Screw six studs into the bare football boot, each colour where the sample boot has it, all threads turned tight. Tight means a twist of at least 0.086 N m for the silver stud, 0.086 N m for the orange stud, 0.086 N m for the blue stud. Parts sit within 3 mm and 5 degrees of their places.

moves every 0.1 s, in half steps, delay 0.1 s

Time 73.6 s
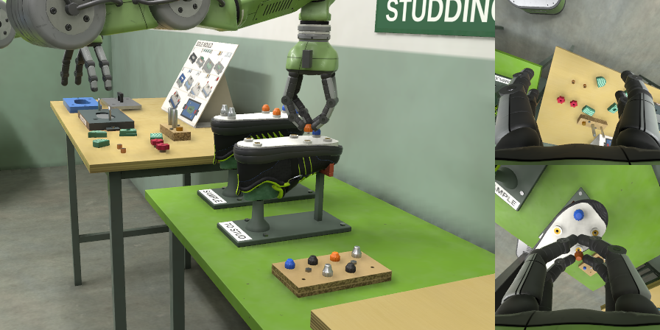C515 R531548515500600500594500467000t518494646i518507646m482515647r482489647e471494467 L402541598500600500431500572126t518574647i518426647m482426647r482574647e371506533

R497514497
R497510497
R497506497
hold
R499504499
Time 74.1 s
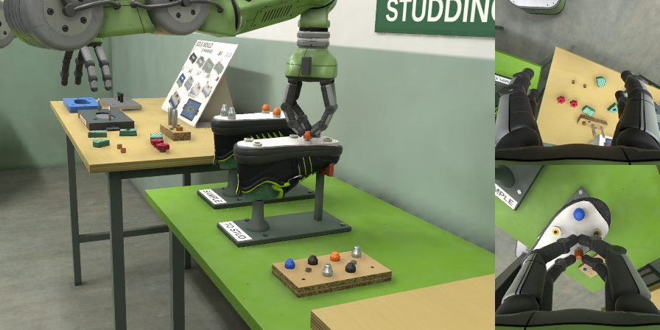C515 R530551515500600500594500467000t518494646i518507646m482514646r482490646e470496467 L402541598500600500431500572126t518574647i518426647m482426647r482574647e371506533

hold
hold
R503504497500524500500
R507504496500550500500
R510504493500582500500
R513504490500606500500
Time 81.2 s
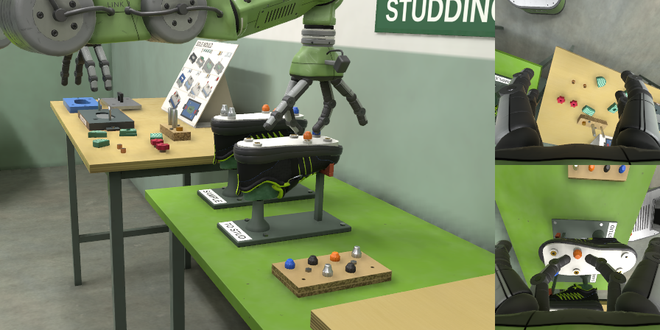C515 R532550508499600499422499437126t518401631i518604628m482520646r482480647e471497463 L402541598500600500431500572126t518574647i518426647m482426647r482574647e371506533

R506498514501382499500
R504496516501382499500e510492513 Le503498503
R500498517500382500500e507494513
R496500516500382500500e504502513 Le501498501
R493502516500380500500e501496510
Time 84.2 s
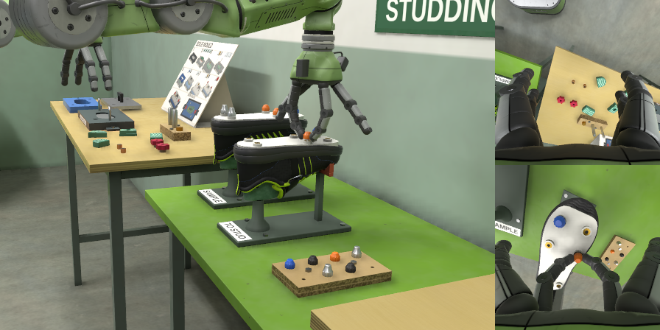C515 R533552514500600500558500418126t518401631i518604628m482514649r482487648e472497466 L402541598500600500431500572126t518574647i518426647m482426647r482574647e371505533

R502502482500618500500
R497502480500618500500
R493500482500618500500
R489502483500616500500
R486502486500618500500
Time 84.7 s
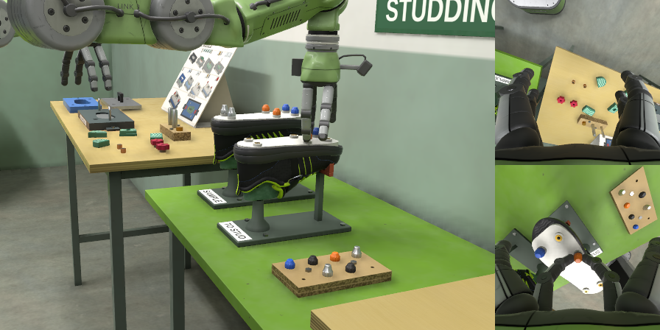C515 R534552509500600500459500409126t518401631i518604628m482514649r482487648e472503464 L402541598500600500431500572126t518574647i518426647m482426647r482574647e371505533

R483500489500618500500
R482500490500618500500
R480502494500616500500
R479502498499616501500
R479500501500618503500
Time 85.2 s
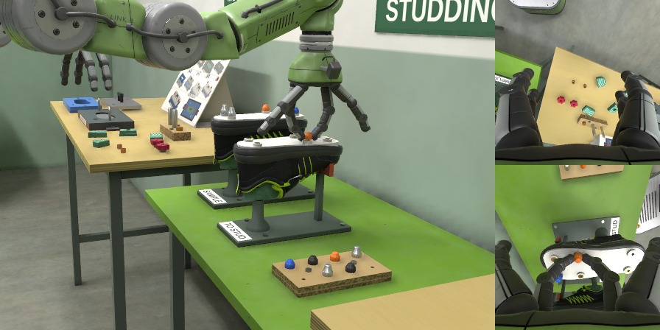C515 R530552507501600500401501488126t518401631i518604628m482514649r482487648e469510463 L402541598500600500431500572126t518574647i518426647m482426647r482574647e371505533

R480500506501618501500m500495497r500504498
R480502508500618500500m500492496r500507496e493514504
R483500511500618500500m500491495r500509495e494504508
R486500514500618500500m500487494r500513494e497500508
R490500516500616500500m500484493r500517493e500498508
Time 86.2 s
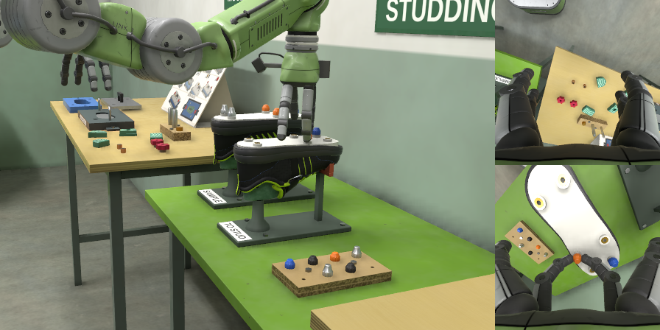C515 R525552513500600500538500592126t518401631i518604628m482513647r482486647e469513467 L402541598500600500431500572126t518574647i518426647m482426647r482574647e371505533

R510498510500616500500
R511500509501618499500m500496499r500506499
R513500504501618499500m500493498r500509499
R513498501501612499500m500490497r500513498
R511500500500594500500m500486495r500514497
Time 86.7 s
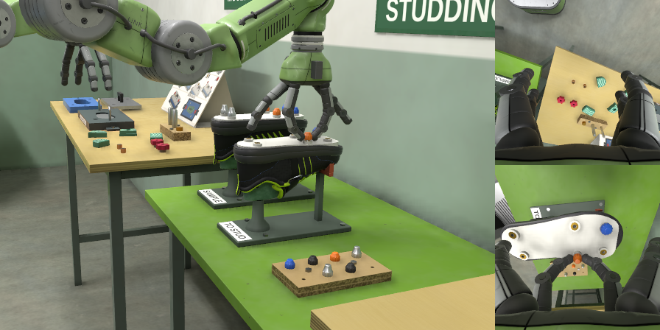C515 R529552516500600500599500514126t518401631i518604628m482514648r482487648e472514469 L402541598500600500431500572126t518574647i518426647m482426647r482574647e371505533

R509500497500570500500m500483493r500516494
R504500499500538500500m500481492r500517492
hold
R499500499
hold
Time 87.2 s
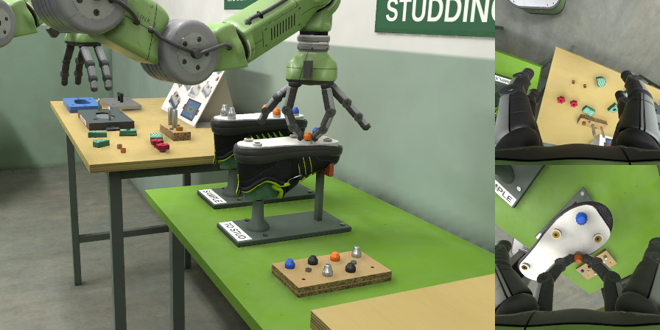C515 R531552516500600499596500472126t518401631i518604628m482514648r482488648e474514470 L402541598500600500431500572126t518574647i518426647m482426647r482574647e371505533

Rm500504500r500492500
Rm500507500r500490500
Rm500510500r500490499
Rr500493500
Rm500501500r500499500
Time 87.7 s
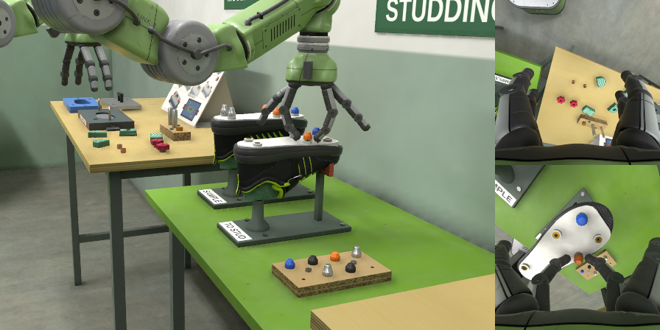C515 R531553516500600499596500473126t518401631i518604628m482523648r482478647e474514470 L402541598500600500431500572126t518574647i518426647m482426647r482574647e371505533

Rm500497499r500502500
hold
Rr500502499
hold
hold
R494498497501478499500
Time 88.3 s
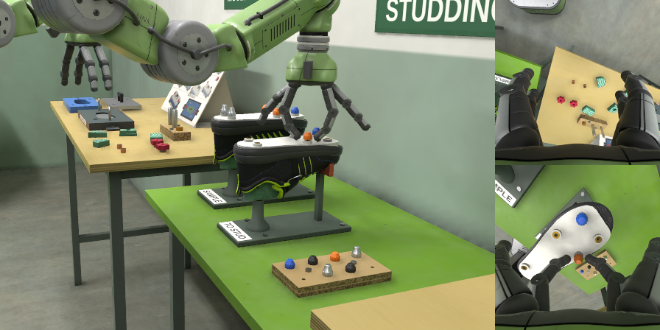C515 R531553516500600499596500473126t518401631i518604628m482520647r482481647e474514470 L402541598500600500431500572126t518574647i518426647m482426647r482574647e371505533

R490498499501450499500
R484498499500418500500
R482496496499396501500
R480498491500386500500
R482498490500382500500
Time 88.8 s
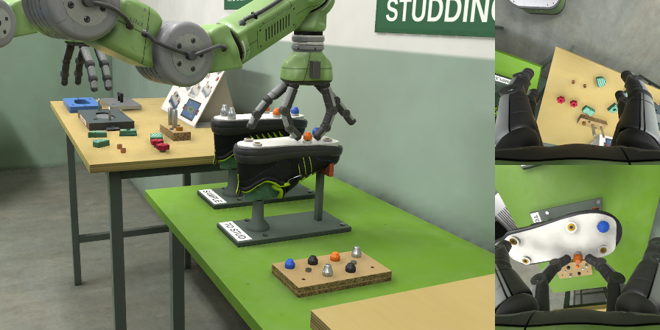C515 R527552515501600500590499544126t518401631i518604628m482520647r482481647e471515468 L402541598500600500431500572126t518574647i518426647m482426647r482574647e371505533

R485500487500382500500
R487498484499382501500
R492498480499382501500
R494498480500382500500
R499500479500382500500
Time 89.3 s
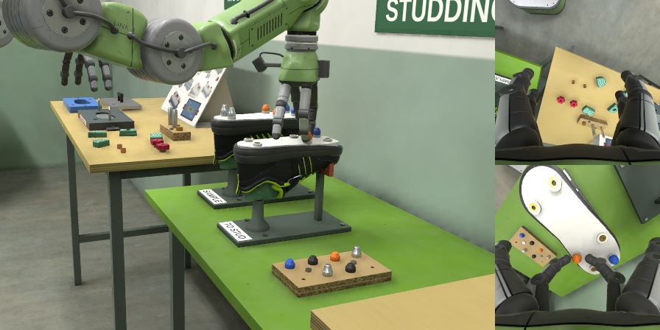C515 R525552512500600500507500600126t518401631i518604628m482520647r482481647e468513465 L402541598500600500431500572126t518574647i518426647m482426647r482574647e371505533

R503498480500382500500
R507498482500382500500
R509500483500384500500
R511498486500382500500
R511498489500382500500
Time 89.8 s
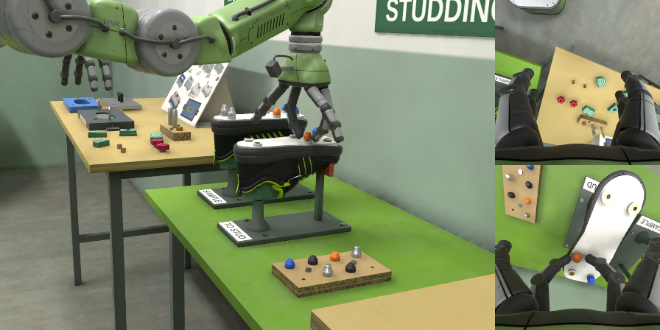C515 R527552508500600500417500556126t518401631i518604628m482520647r482481647e467509462 L402541598500600500431500572126t518574647i518426647m482426647r482574647e371505533

R514498492500382500500
R516498496499384499500
R517498500501382499500
R516498504501382499500
R514498506500382500500
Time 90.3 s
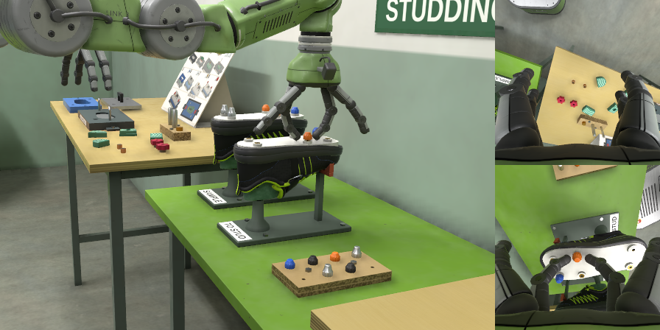C515 R531552507499600500410499456126t518401631i518604628m482520647r482481647e470503463 L402541598500600500431500572126t518574647i518426647m482426647r482574647e371505533

R511498509499382499500
R510498513501382499500
R506498514501382499500
R501498516501384499500
R499498516500384500500
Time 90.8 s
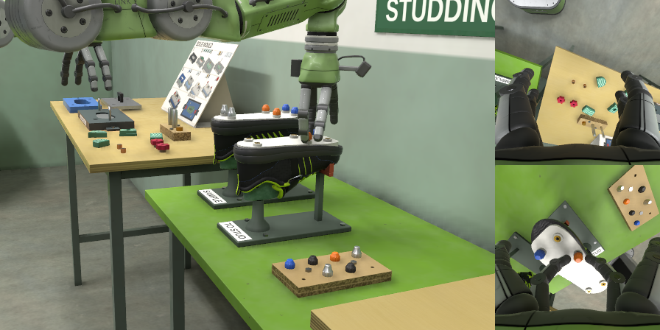C515 R534552511500600500493500400126t518401631i518604628m482520647r482481647e472497465 L402541598500600500431500572126t518574647i518426647m482426647r482574647e371505533

R496498516500382500500e503488511
R491498514500382500500e500494508
R487500513501382499500e497502506
R487496510503386500500e496498504
R486500506501406501500
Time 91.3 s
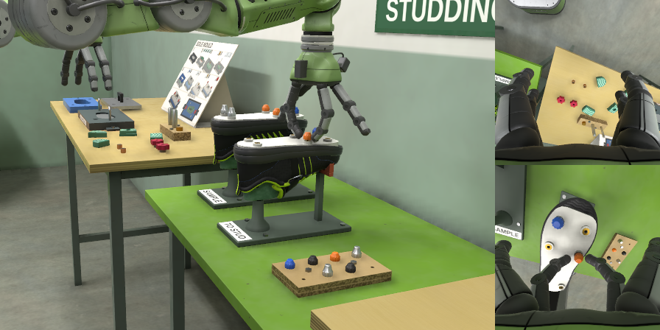C515 R532552515500600500583500444126t518401631i518604628m482520647r482481647e471495467 L402541598500600500431500572126t518574647i518426647m482426647r482574647e371505533

R489498503500432500500
R493500499500462500500
R497498497500486500500
hold
R499498499
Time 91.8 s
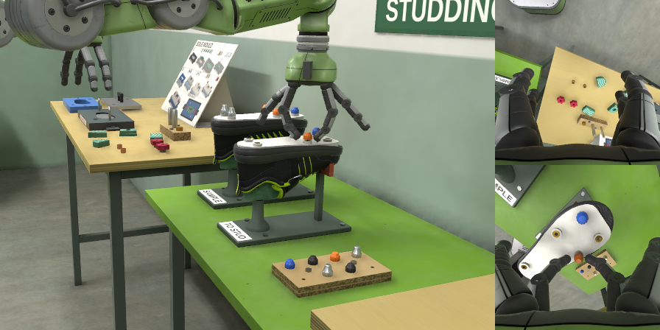C515 R530552516500600500596500473126t518401631i518604628m482520647r482481647e470494467 L402541598500600500431500572126t518574647i518426647m482426647r482574647e371505533

Rm500491499r500509500
Rm500490499r500510500
hold
Rm500489499
Rm500488498r500507498
Rm500487498r500510497
Rm500484495r500514496
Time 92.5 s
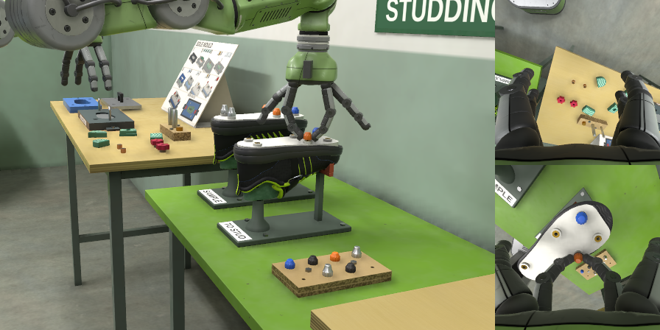C515 R531552516500600500596500473126t518401631i518604628m482514649r482487648e470494467 L402541598500600500431500572126t518574647i518426647m482426647r482574647e371505533

Rm500482493r500516494
Rm500481492r500518493
Rr500518492
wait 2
R500500497500522500500
R504500496500550500500
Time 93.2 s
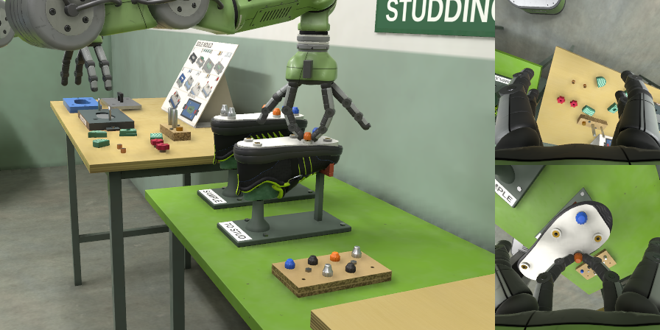C515 R531552516500600500596500472126t518401631i518604628m482514649r482488648e470494467 L402541598500600500431500572126t518574647i518426647m482426647r482574647e371505533

R509500492500582500500
R509500489500606500500
R509500486500618500500
R506500483500620500500
R502500482501620499500
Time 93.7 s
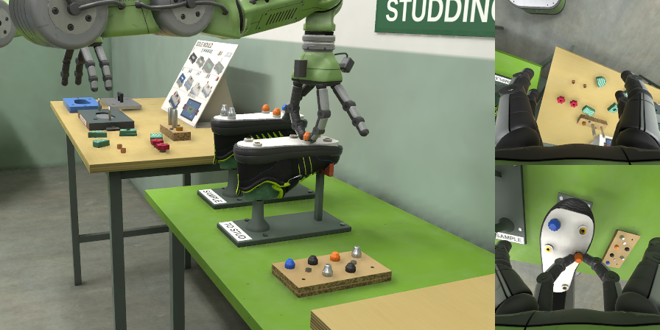C515 R534552513500600499545499411126t518401631i518604628m482514649r482488648e472498466 L402541598500600500431500572126t518574647i518426647m482426647r482574647e371505533

R497500480501620499500
R494500480500620500500
R490502482500620500500
R486502483500620500500m500494497r500504498
R483500486500620500500m500492496r500506497
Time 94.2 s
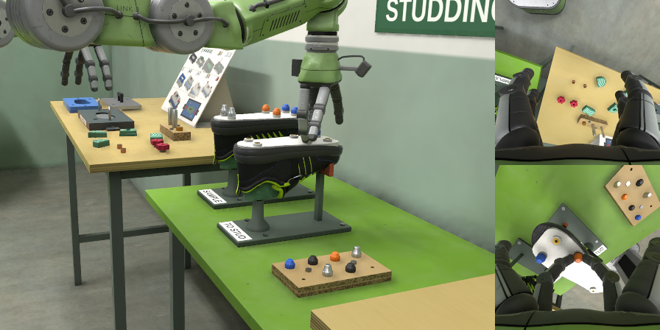C515 R533552509501600500445500416126t518401631i518604628m482514649r482487648e471504464 L402541598500600500431500572126t518574647i518426647m482426647r482574647e371505533

R482500490501620501500m500491495r500509495
R482500493501620501500m500488494r500513494
R480500497499620501500m500485493r500516493
R479498501499620501500m500482492r500517493
R479498504500618500500
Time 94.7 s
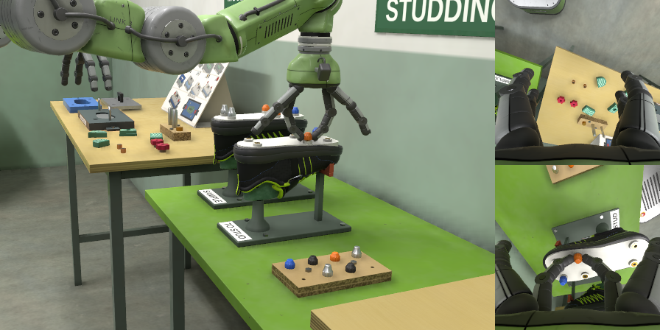C515 R529553507500600500400500507126t518401631i518604628m482513647r482487647e469511463 L402541598500600500431500572126t518574647i518426647m482426647r482574647e371505533

R480498506500618500500
R484498510500618500500m500495500r500505500e497508508
R486498511500618500500m500493499r500508499e497500508
R489498514500618500500m500489498r500512498e500498508
R493500516501618501500m500485496r500514496e503496511
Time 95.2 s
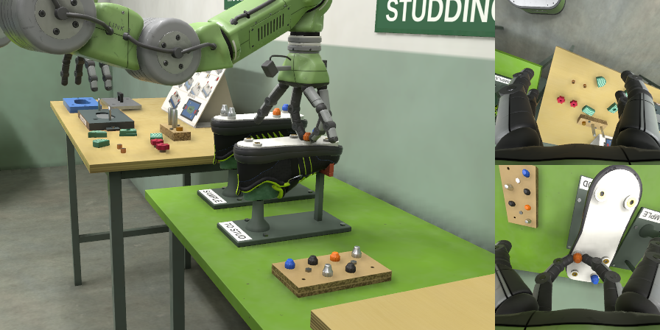C515 R525552509500600500456500590126t518401631i518604628m482514648r482486648e467513464 L402541598500600500431500572126t518574647i518426647m482426647r482574647e371505533

R496500516501618501500m500483494r500516495
R499502516500618500500m500482492r500519492
R503502514500618500500e511502514
R506502514501618501500
R508502511501618501500
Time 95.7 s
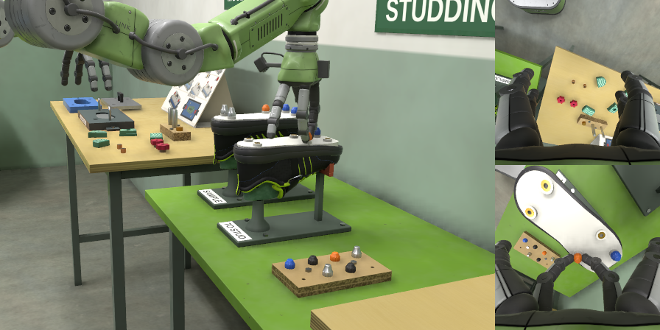C515 R526552514500600500556500583126t518401631i518604628m482514649r482487648e469514467 L402541598500600500431500572126t518574647i518426647m482426647r482574647e371505533

R511500509500620500500m500495497r500504498
R514500506500620500500m500491495r500506496
R514500503501614499500m500489495r500507496
R513500499501594499500m500484493r500509495
R509498497501570499500m500482492r500512494
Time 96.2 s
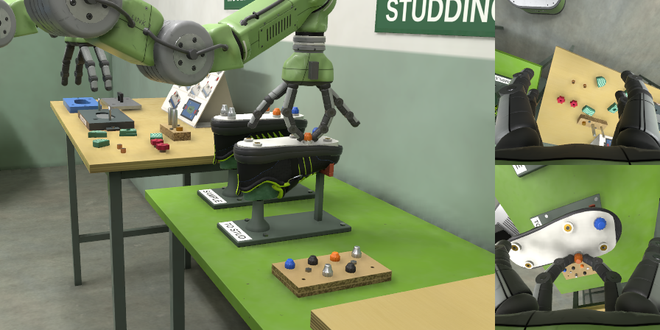C515 R530553516500600500600500495126t518401631i518604628m482515648r482487647e473515469 L402541598500600500431500572126t518574647i518426647m482426647r482574647e371505533

R503498497500538500500r500514494
R497498497500514500500
hold
hold
Rm500508500r500489500
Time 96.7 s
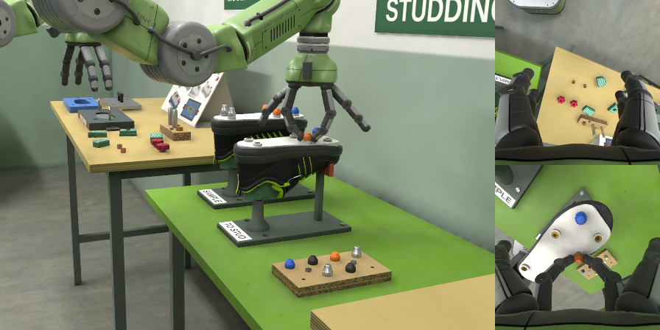C515 R531553516500600499596500471126t518401631i518604628m482514647r482488646e473514470 L402541598500600500431500572126t518574647i518426647m482426647r482574647e371505533

Rm500510499r500491499
Rm500510499r500492498
R499496499m500507500r500495500
Rm500499500r500499501
Rm500496501r500501502
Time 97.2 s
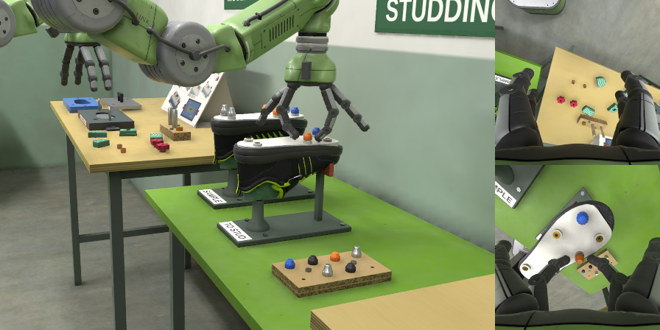C515 R530553516500600499596500471126t518401631i518604628m482524646r482479646e473514470 L402541598500600500431500572126t518574647i518426647m482426647r482574647e371505533

Rm500495500
hold
hold
R494498497500478500500
R490498499500450500500
R486498497500418500500
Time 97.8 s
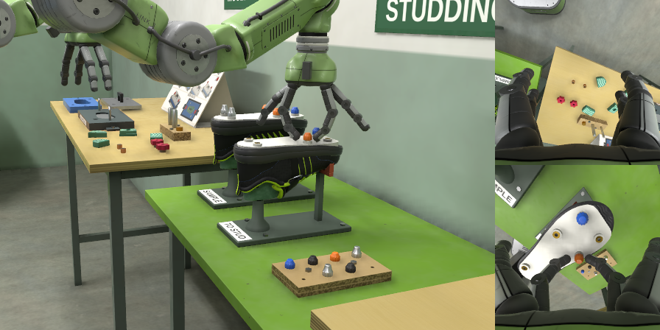C515 R530553516500600500598500481126t518401631i518604628m482520647r482480647e473515469 L402541598500600500431500572126t518574647i518426647m482426647r482574647e371505533

R482498496501396501500
R482498493501384501500
R482498490500382500500
R485498487500382500500
R487498484500382500500
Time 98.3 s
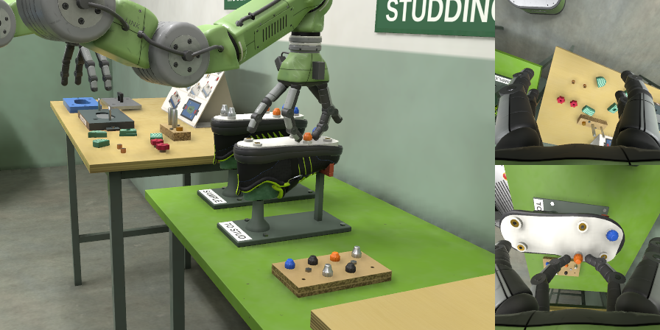C515 R526553515500600500573500568126t518401631i518604628m482520647r482480647e469515467 L402541598500600500431500572126t518574647i518426647m482426647r482574647e371505533

R492498480500382500500
R494500480500382500500
R497498480500382500500
R503498480500382500500
R506498480500382500500
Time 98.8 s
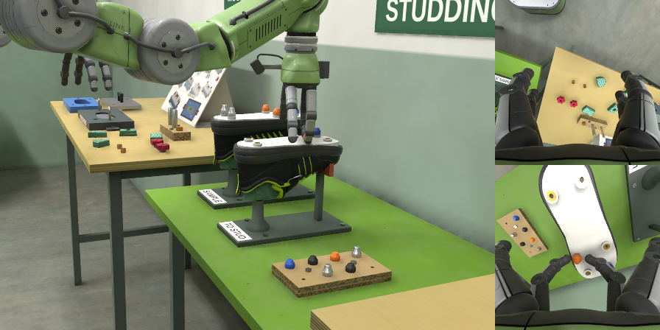C515 R525553510500600501477500597126t518401631i518604628m482520647r482480647e467512463 L402541598500600500431500572126t518574647i518426647m482426647r482574647e371505533

R509500483500382500500
R511498486500382500500
R514498489499382499500
R517498492499382499500
R516498496500382500500
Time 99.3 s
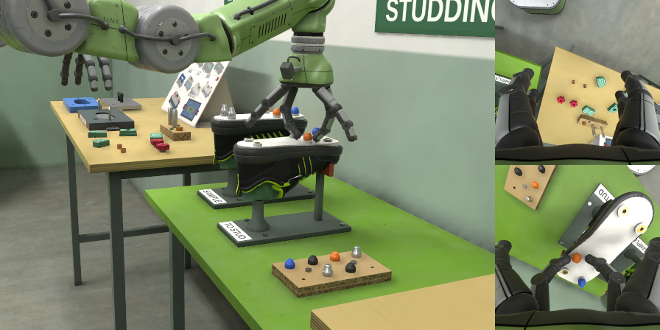C515 R528553507500600500404500528126t518401631i518604628m482520647r482480647e468507462 L402541598500600500431500572126t518574647i518426647m482426647r482574647e371505533

R516498499500382500500
R514498503501382499500
R514498506501382499500
R513498510501382499500
R510498513500382500500
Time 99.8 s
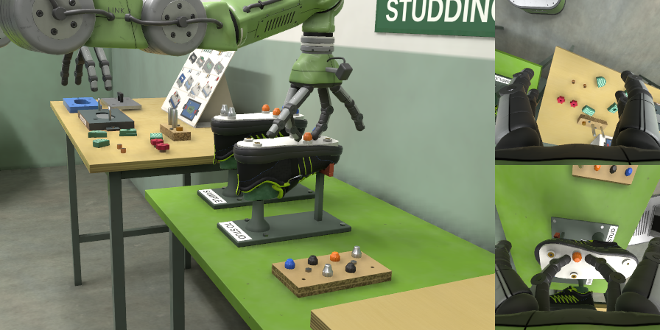C515 R532553508500600500428499431126t518401631i518604628m482520647r482480647e471501463 L402541598500600500431500572126t518574647i518426647m482426647r482574647e371505533

R506498514500382500500
R501498516501382499500
R499498516501382499500
R496498516501382499500e503488511
R491498514500382500500e501494510
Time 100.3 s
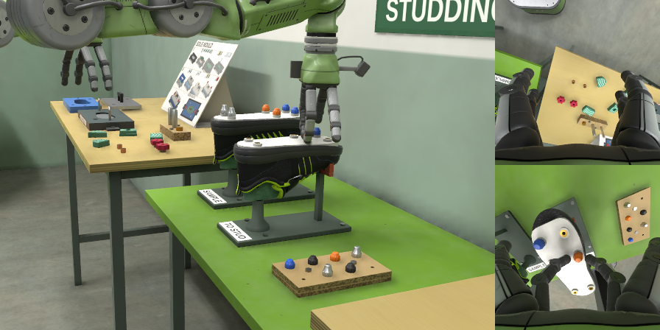C515 R533553512500600499524499403126t518401631i518604628m482520647r482480647e472495466 L402541598500600500431500572126t518574647i518426647m482426647r482574647e371505533

R487500513500382500500e497502508
R486498511500386500500
R487498507501404501500
R489498503501430501500
R493498499500462500500
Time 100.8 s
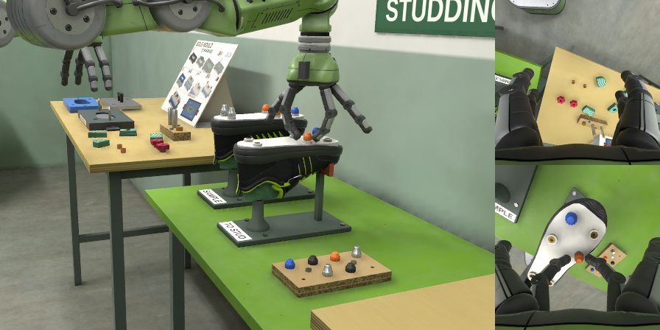C515 R531553516500600500593500463126t518401631i518604628m482520647r482480647e470494467 L402541598500600500431500572126t518574647i518426647m482426647r482574647e371505533

hold
hold
hold
Rm500490500r500510500
hold
hold
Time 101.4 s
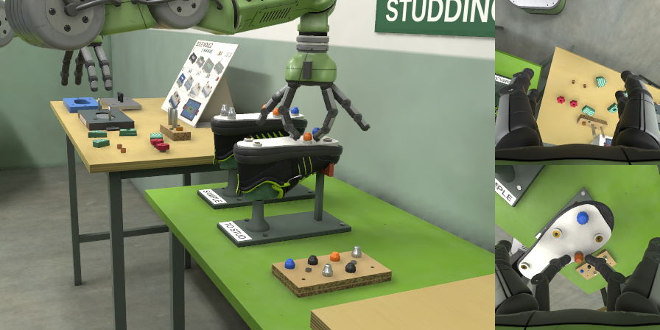C515 R530553516500600499596500473126t518401631i518604628m482516647r482484647e470494467 L402541598500600500431500572126t518574647i518426647m482426647r482574647e371505533

Rm500489499r500505499
Rm500487497r500508498
Rm500485496r500511496
Rm500483494r500514495
Rm500481492r500516493
Rr500518492
Rr500518492
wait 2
R500500497500524500500
R504500496500550500500
